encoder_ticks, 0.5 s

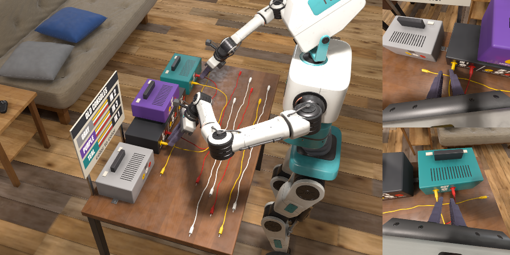R joints 99 50 -120 103 -122 58 -97, 576 -303 93, 49 -14 -86, -28 -96 -1, 22. L joints 81 36 -96 100 -131 80 -88, 575 198 92, 48 19 -86, 36 -93 0, 22. Torso joints 387. Base. Camera 116 1309 1343, 23 -68 -70, -95 -31 -1
3178,2617,680,3215,657,2706,947,22,2966,2460,960,3183,560,2955,1043,22,387,0,0,2048

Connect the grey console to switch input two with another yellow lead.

3182,2654,688,3195,671,2813,1097,22,2963,2469,978,3185,577,3056,1191,22,389,0,0,2048
